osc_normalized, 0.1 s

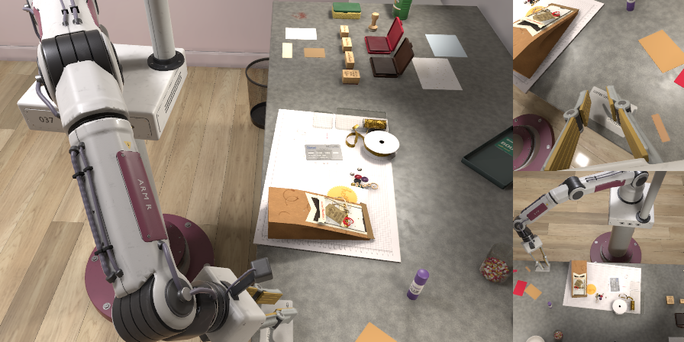R 498 502 785, -45 49 -74, 74 68 0, 28. Camera 840 508 1444, -70 -9 -71, -12 99 0

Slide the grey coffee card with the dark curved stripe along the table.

[0.000, -0.002, 0.004, 0.000, 0.000, 0.000, 0.61]
